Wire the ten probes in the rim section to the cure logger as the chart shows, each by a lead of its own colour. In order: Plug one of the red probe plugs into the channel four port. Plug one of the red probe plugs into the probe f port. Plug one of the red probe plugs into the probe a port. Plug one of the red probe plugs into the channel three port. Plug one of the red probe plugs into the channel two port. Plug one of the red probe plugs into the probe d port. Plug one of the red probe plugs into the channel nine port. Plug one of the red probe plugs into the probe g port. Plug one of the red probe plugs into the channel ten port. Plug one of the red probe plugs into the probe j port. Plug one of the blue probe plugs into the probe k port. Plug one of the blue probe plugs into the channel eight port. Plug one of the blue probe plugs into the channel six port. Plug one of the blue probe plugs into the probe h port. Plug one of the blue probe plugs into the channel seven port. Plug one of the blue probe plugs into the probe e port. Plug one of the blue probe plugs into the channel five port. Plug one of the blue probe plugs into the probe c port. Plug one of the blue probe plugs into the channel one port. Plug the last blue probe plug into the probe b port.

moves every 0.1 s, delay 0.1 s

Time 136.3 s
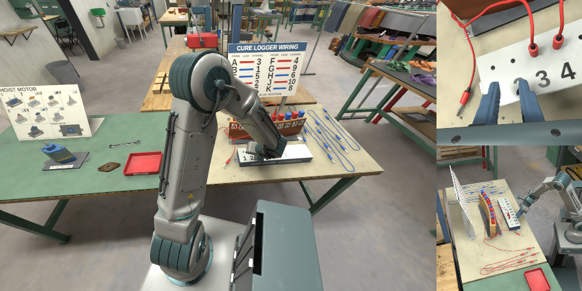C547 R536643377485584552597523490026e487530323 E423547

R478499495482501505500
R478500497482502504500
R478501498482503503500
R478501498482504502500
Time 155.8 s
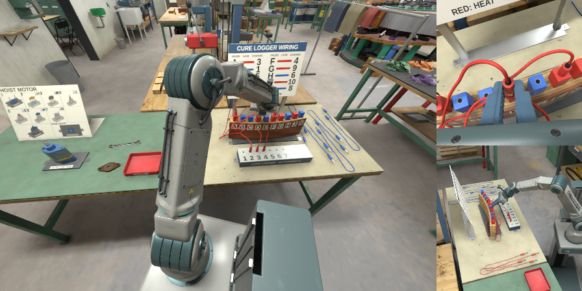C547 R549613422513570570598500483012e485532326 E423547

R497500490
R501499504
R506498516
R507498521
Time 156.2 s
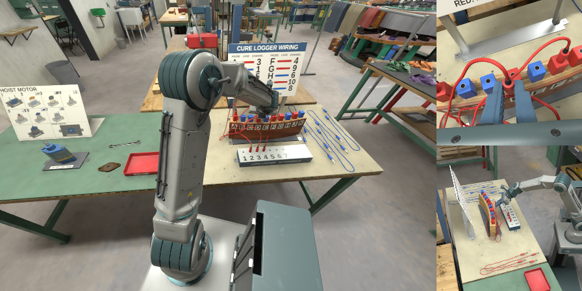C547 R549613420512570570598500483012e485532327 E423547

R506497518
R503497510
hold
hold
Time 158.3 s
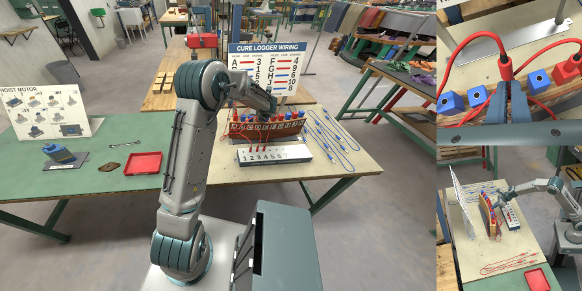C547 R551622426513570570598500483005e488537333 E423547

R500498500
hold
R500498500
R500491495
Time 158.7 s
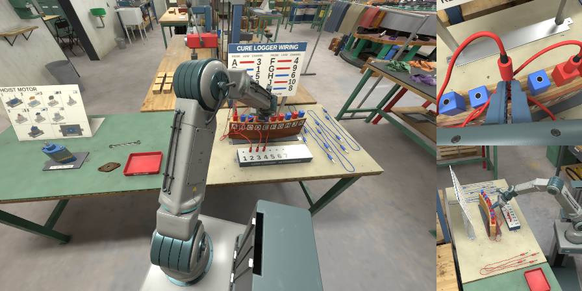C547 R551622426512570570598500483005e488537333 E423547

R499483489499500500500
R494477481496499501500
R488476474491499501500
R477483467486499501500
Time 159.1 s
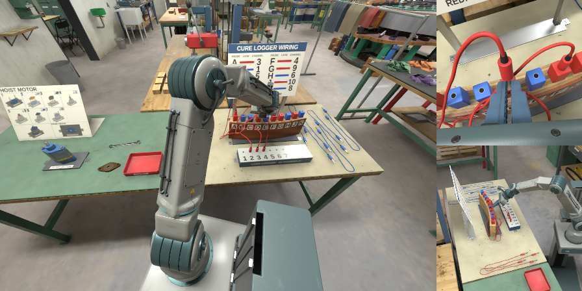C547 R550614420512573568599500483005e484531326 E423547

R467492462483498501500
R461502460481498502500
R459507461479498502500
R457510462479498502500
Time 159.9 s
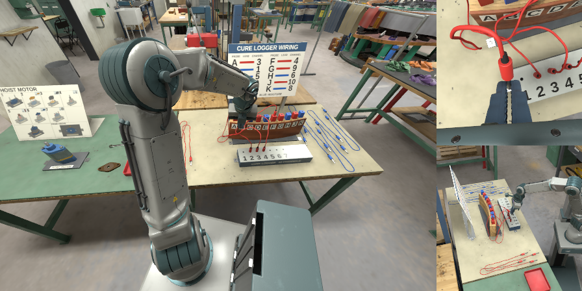C547 R518616388505598521599497490005e464524313 E423547

R458511463479498502500
R459516466479498502500
R461524469479498502500
R467534476479497502500
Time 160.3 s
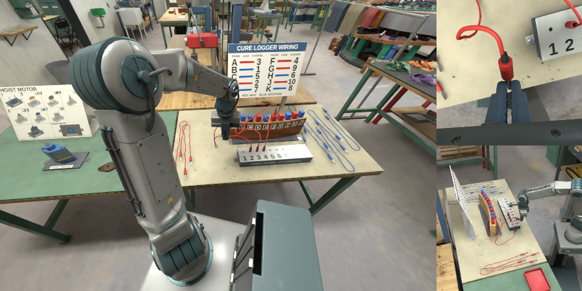C547 R501622374503600492600497494005e457525313 E423547

R474541482479497502500
R483547490479498502500
R489549495480498502500
R493548497482498502500
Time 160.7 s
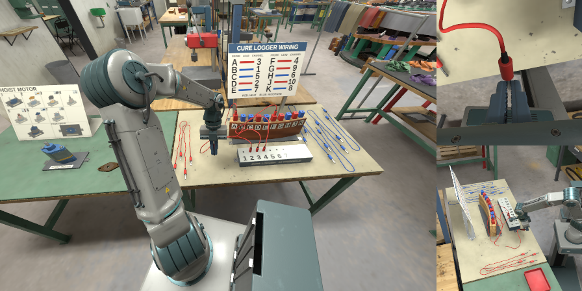C547 R491640367501592462600498498005e449538333 E423547

R493544498485499502500
R494537499491499501500
R495531500496500500500e494525521
R497523499499500500500
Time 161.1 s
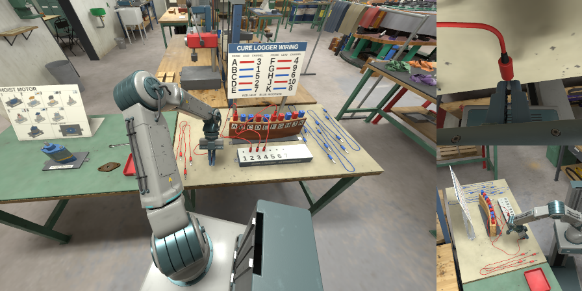C547 R488657367500584445600500500005e447553347 E423547

R498516499500500500523
R499508500
hold
hold
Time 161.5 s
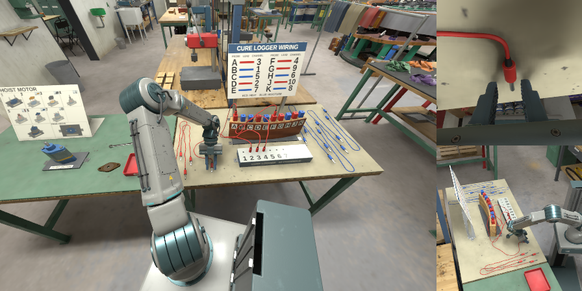C547 R488663367500583445600500500028e446555349 E423547

hold
R500496500
R500492501499500500500
R500488508494500500500
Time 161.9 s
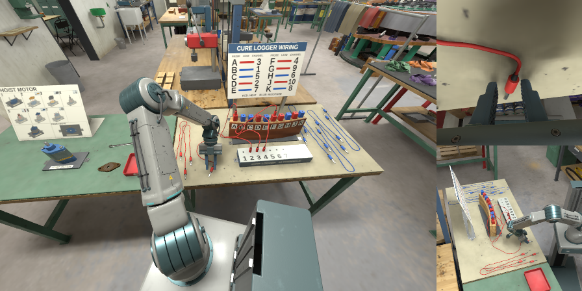C547 R488662367500583445600500500028e446555348 E423547

R500486516489500500500
R500489520487500500500
R500493518487500500500
R500497511492500500500
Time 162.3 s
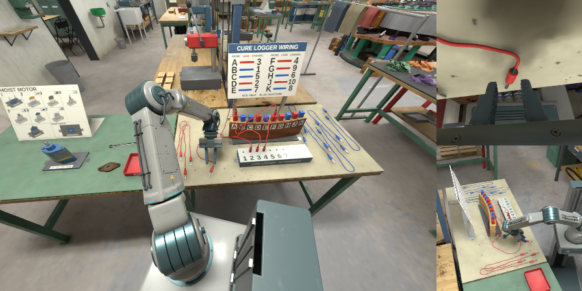C547 R488657373501574433600499500028e448563355 E423547

R500499504497500500500
R500499500
hold
hold
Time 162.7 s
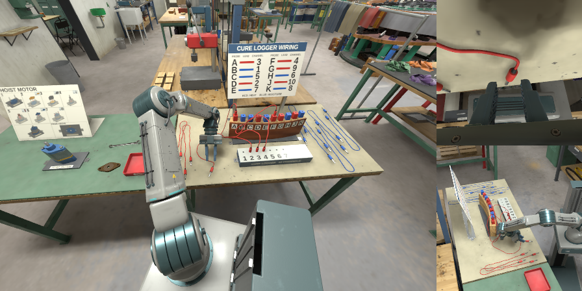C547 R488656375501571429600499500028e448565356 E423547

R500501497500503500500
R501501494500506500500
R501501492500508501500
R501502491500509501500
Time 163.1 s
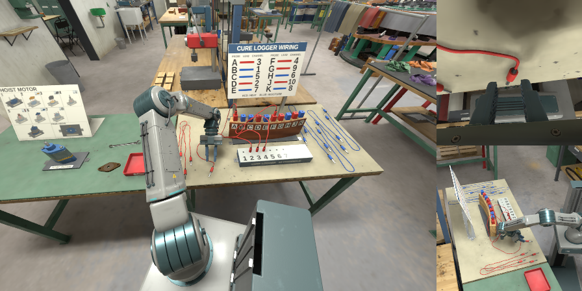C547 R488657374497571429600499495028e450564356 E423547

R501502490500510500500
R501502490500511500500
R501502490500510500500
R501503491500509500500
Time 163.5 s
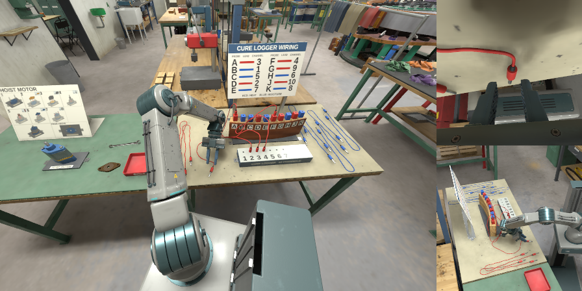C547 R488658370486571431598500480028e453563356 E423547

R500507492500507500500
R500512493
R501513496500501500500
R500511499
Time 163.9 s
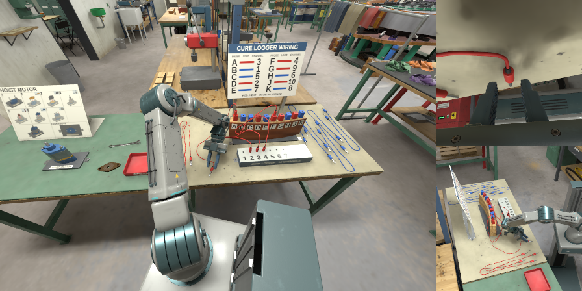C547 R488662367480571432596500472028e454564357 E423547

R500506500
hold
hold
R500500500500500500472
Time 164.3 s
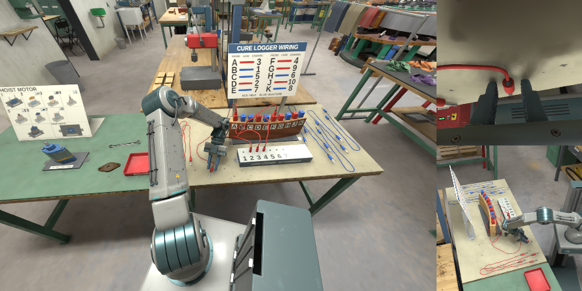C547 R488664367480571432596500472028e454565358 E423547

hold
hold
hold
hold
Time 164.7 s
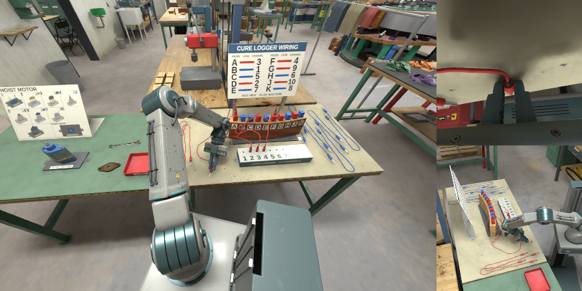C547 R488664367480571432596500472013e454565358 E423547

hold
R500491498501500500500e496494495
R499480496502500499500
R498469495506500498500
R498463495510499498500
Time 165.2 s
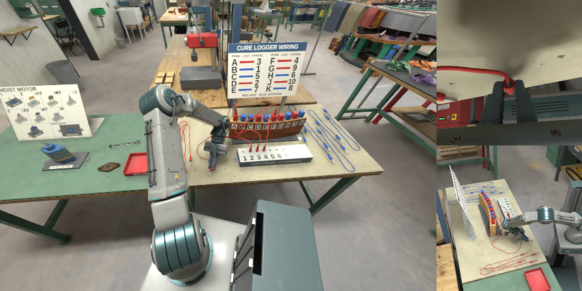C547 R488658366481572434596500472013e452558353 E423547

R499456494514499497500
R500451494516499496500
R505448498518499496500
R512449505519499496500
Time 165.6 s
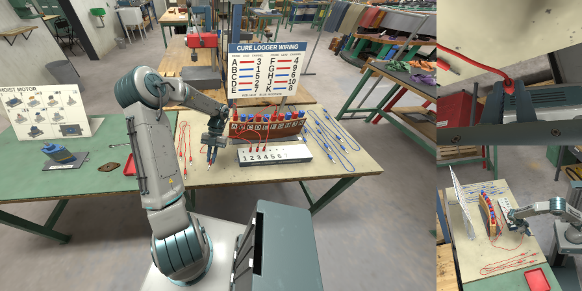C547 R488639363485586451596501473013e452537332 E423547

R523456515519499495500e511470459
R531464523519499495500
R537472530519498495500
R541478532519498495500
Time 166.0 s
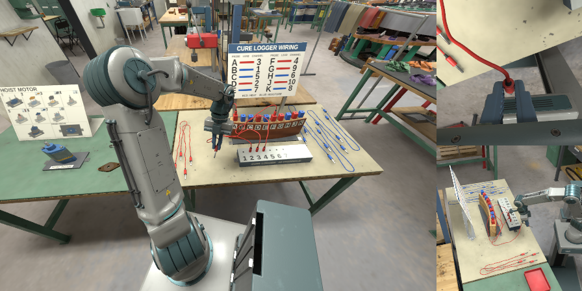C547 R499622370492597477597502475013e458528319 E423547

R542480533519499495500
R541481534520499496500
R542481534520499495500
R542481534520499495500
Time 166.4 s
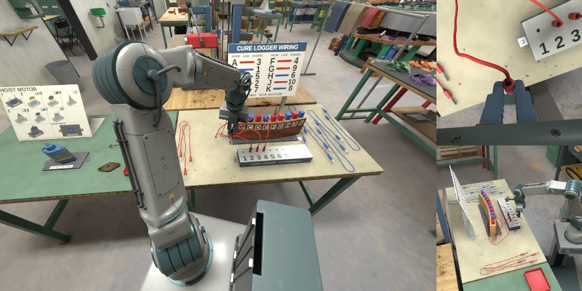C547 R516613384498600504598503478013e464526318 E423547

R541481534520499495500
R542481534520499495500
R542481534520499495500
R542483535520499495500
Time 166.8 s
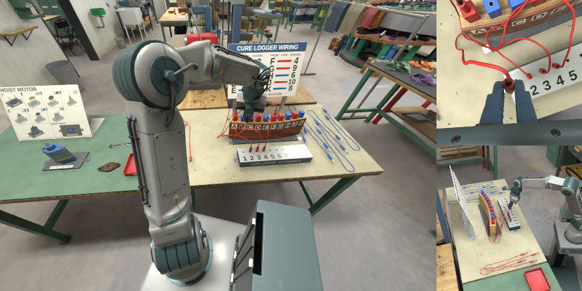C547 R534605398505595532598502480013e472527320 E423547

R542489536521499496500
R539497536520499496500e523510515
R527516531519499496500e520509513
R512531524516499496500
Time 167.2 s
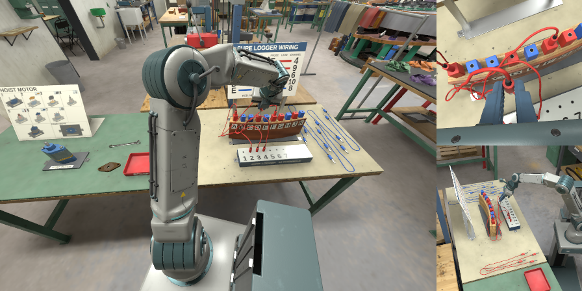C547 R550601413509581558598501483013e481530325 E423547

R502530521511500497500
R498520522507500498500
R497511521
R498504517
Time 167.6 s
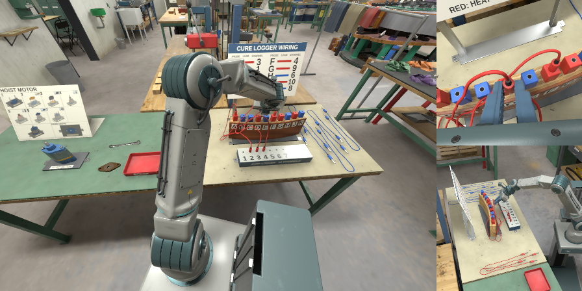C547 R552612423512571569599500483013e485534330 E423547

R498500509
hold
hold
R500500500
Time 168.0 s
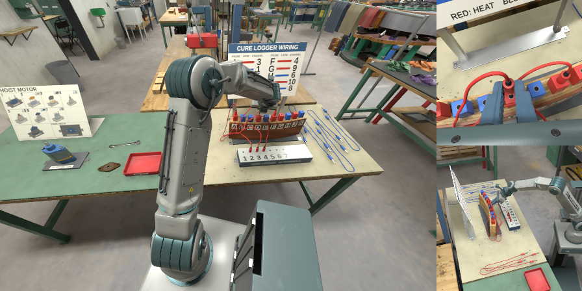C547 R551612426512571569599500483013e485535331 E423547

hold
R500501501497500501500
R500502500495500501500
R500504500496499501500
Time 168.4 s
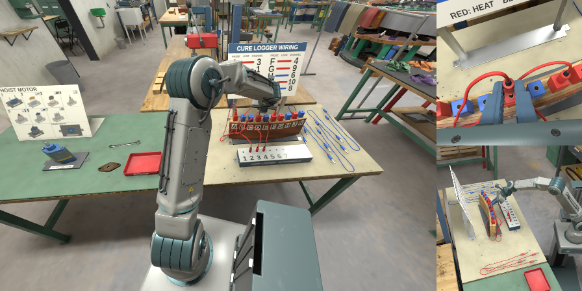C547 R551613426511574566599500484013e484536333 E423547

R500506499498500500500
R501509499
R500511500
R500508500
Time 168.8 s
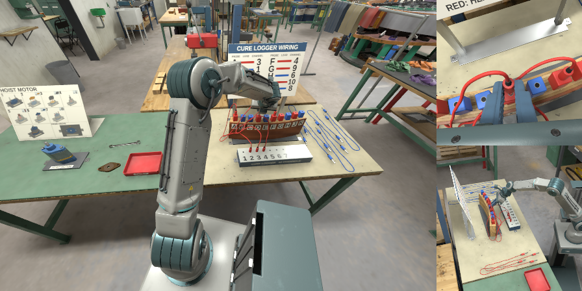C547 R551616426511575565599499484013e485537334 E423547

hold
hold
R500509500
R500517500
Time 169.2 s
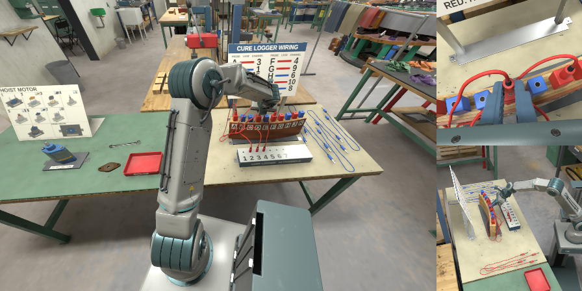C547 R551617427511574566599499484013e485537334 E423547

R500522500
R500522500
R500521500
hold
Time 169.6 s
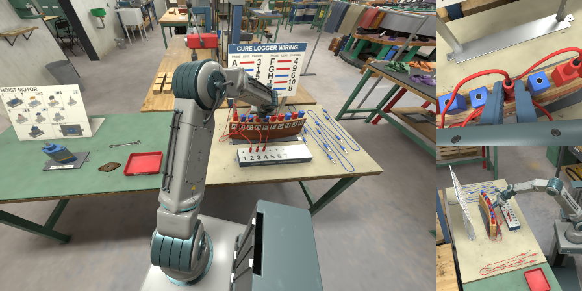C547 R551621427512573567599500484013e487538335 E423547

R500507500
R500503500
R500502500
hold
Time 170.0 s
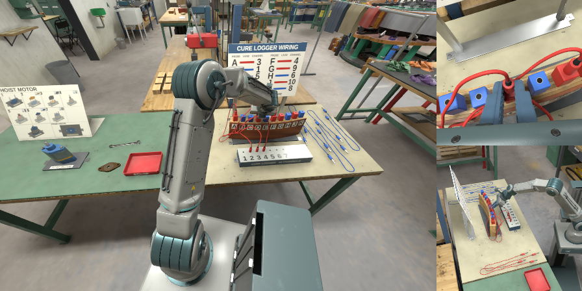C547 R551621426511574566599500484013e487538335 E423547

hold
R500501501499500500510
R500501500499500500506
R500501498
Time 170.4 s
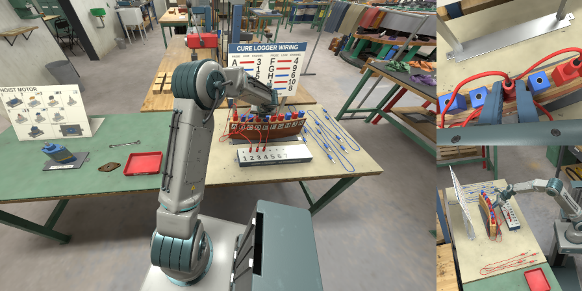C547 R551621426511575566599500484019e486538335 E423547

R499500496
R499502496
R499504499
R500504502
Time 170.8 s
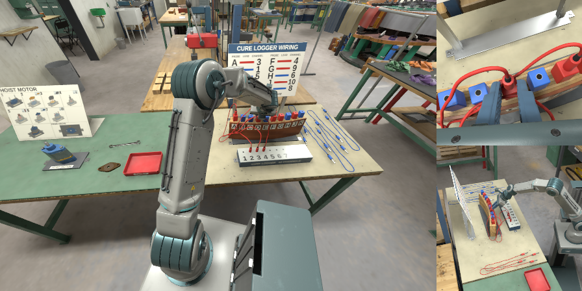C547 R551622425511575565599500483019e486538335 E423547

R501502505
R502501508500500500497
R502501510500500500496
R502500511
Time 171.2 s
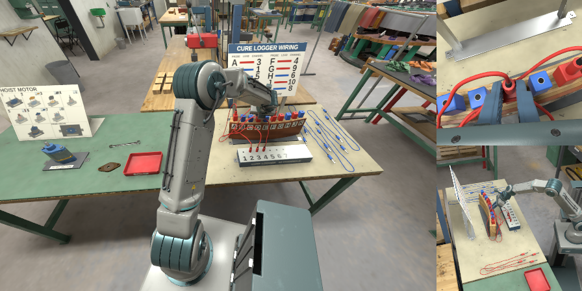C547 R551623428511575565599500484015e487539337 E423547

R502500510500500500503
R502497508
R500495504
hold
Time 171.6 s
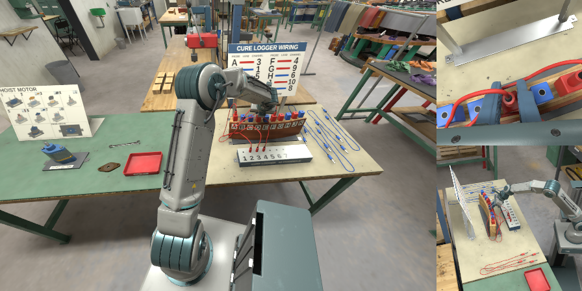C547 R552622430511575565599500484018e487541338 E423547

hold
hold
R500500501500500500491
R500500500500500500491
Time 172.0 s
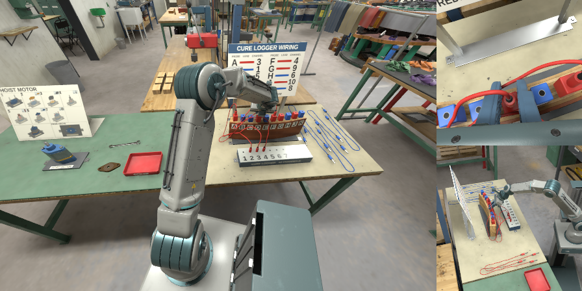C547 R552621431511575565599500484013e487541338 E423547

R500500500500500500494
R500500500500500500494
R500502500500500500494
R500506500
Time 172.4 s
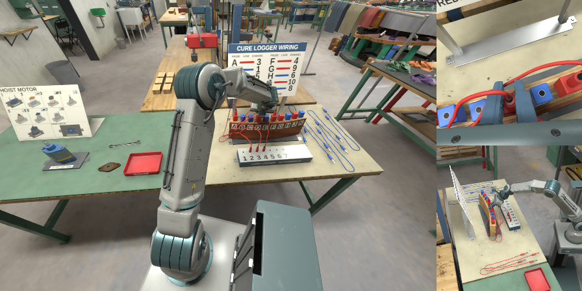C547 R552621431511575565599500484013e487541338 E423547

R500509500
R500513500
R500513500
hold
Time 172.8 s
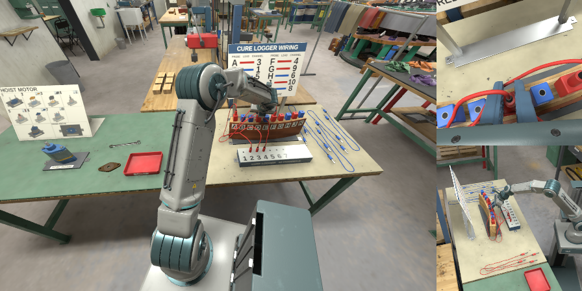C547 R552622431511574566599500484013e488541339 E423547

R500508500
R500502500
R500499500
hold
